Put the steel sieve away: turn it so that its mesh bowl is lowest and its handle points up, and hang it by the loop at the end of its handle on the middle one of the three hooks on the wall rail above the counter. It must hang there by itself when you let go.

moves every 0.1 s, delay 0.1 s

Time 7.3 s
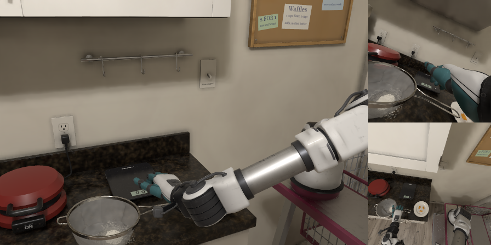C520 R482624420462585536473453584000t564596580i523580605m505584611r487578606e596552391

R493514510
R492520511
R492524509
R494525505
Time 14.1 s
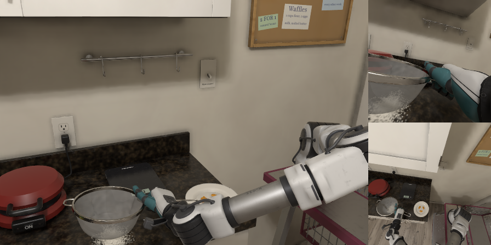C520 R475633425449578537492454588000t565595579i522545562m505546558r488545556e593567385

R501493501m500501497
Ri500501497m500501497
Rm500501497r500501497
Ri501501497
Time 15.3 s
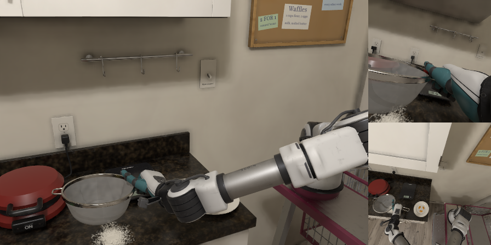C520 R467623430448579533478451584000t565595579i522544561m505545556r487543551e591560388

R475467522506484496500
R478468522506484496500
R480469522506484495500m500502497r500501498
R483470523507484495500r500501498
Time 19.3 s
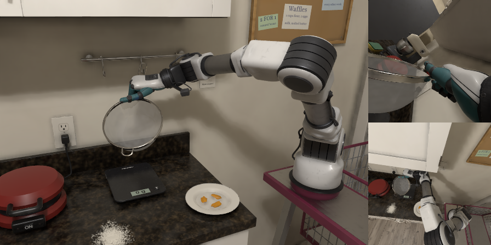C520 R457578491448583521416455470000t565595579i522543560m505545556r488542548e568532420

R501505508
R502505505501500500500
R502506504
R502506504502500500500
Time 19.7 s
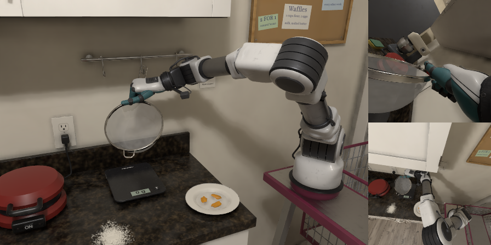C520 R457581494448582521416455469000t565595579i522543560m505545556r488542548e565532421

R501506505504500500500
R502507507507499500500
R502508511510498499500
R502509515513497499500e484518495
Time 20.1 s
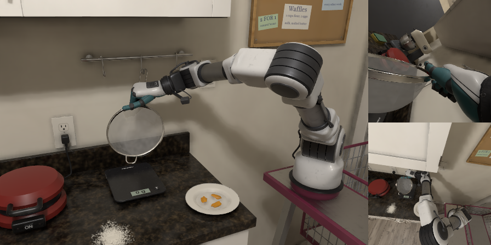C520 R457585497448580528417458465000t565595579i522543560m505545556r488542548e563535421

R502509517515496500500
R502507519517496500500
R502505520517496500500
R501503520517496500500e482521499
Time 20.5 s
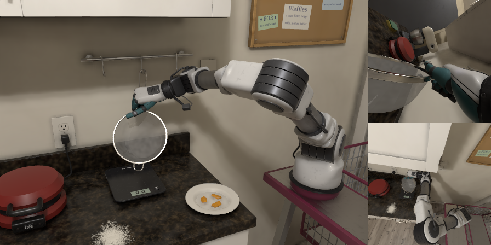C520 R457589507445571545419470449000t565595579i522543560m505545556r488542548e554545419

R501502520517496500500e481523500
R500501519516496501500
R500500518515496501500
R500500514512497501500
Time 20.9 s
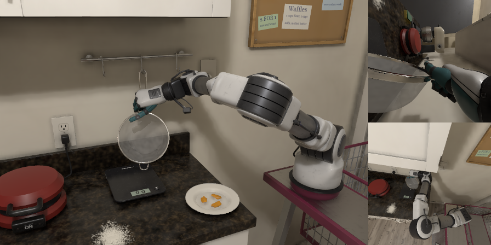C520 R457590515442559556423482439000t565595579i522543560m505545556r488542548e548552419

R500500510509498501500
R501499507506498501500
R501499505505498501500
R500499504504499500500
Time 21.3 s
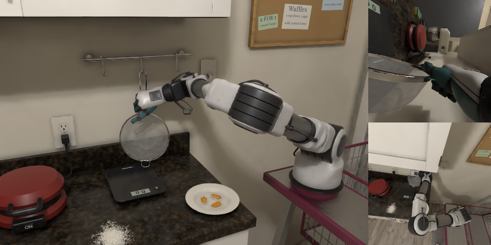C520 R456590520439550561425489435000t565595579i522543560m505545556r488542548e543557420

R500499503503500500500r500502498
hold
R502498500
Re498504500
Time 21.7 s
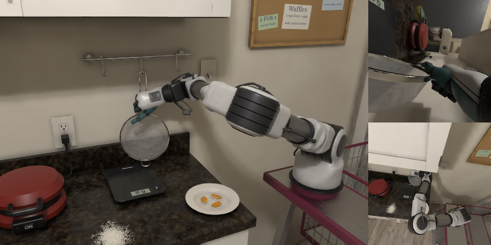C520 R456590521439548563425491434000t565595579i522543560m505545555r488542548e542558421

hold
hold
Ri500500501m500500501r500499502
Ri499504521m500501523r501498522
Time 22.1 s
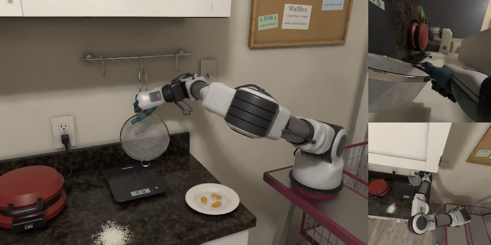C520 R456590521439548563425491434000t565595579i522543561m505545556r488542548e541560420

Ri500526540m500520547r501513546
Ri501533538m500535549r499534550
Rr499535535
Ri500514507m500520510r498526514
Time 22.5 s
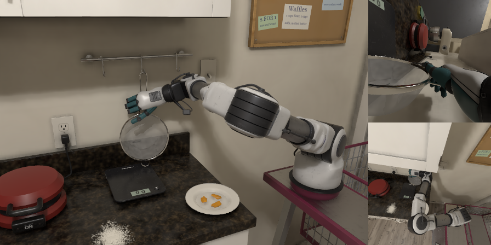C520 R456590521439548563425491434000t564595579i523568601m505567605r488560598e541559420

Ri500508502m500511503r499511504
hold
hold
Rr500501500
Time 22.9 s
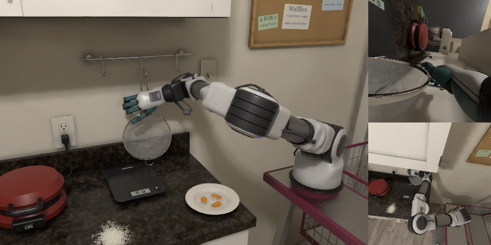C520 R456590521439548563425491434000t564595580i523579604m505583611r487578606e541559420

hold
hold
hold
R501498498
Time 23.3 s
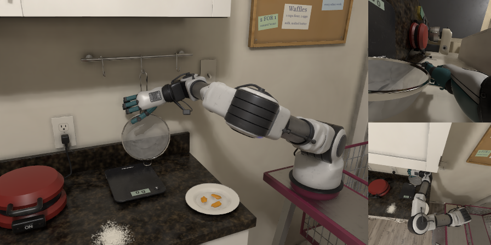C520 R456590521439548563425491434000t564595580i523580604m505584611r487578606e541559420

R502498492
R503498484
R504498474
R504498464e522506473
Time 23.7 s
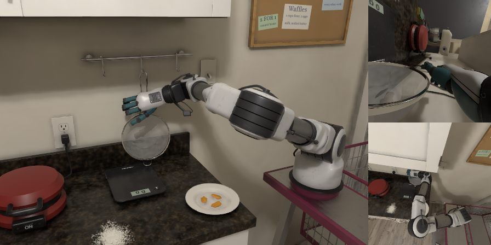C520 R456590514439548563425491434000t564595580i523580604m505584611r487578606e546559415

R504498457e527509469
R504498455e530508469
R505498458e530507473
R504499461e528507476
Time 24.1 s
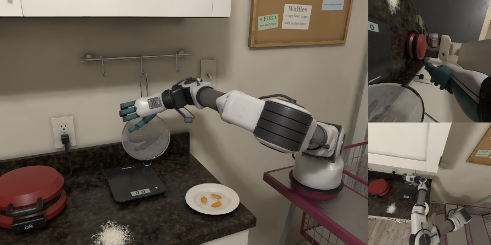C520 R458590496439548563425491434000t564595580i523580604m505584611r487578606e559563403

R503499469e522505483
R503498481e514503489
R502498489
hold
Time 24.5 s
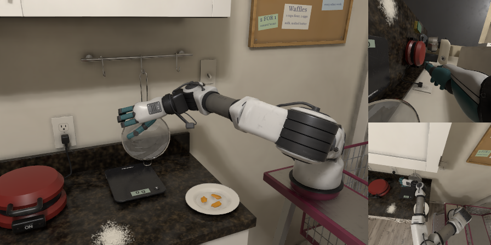C520 R459590487439548563425491434000t564595580i523580604m505584611r487578606e565564398

hold
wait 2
R501498500
R501498501
hold
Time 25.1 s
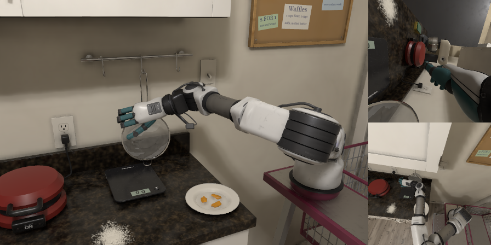C520 R458590486439548563425491434000t564595580i523580604m505584611r487578606e566564397

hold
hold
hold
hold
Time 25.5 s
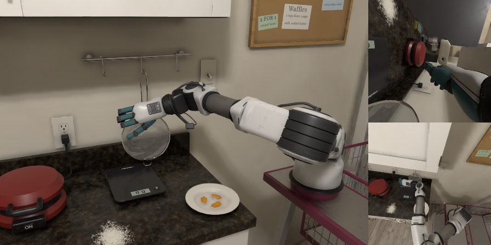C520 R458590486439548563425491434000t564595580i523580604m505584611r487578606e566564397

hold
hold
hold
hold
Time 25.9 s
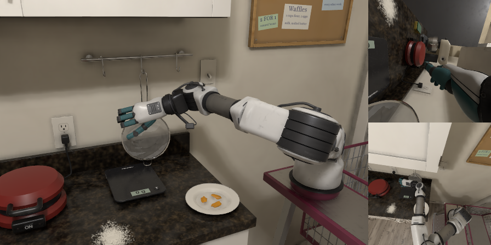C520 R458590486439548563425491434000t564595580i523580604m505584611r487578606e566564397

done
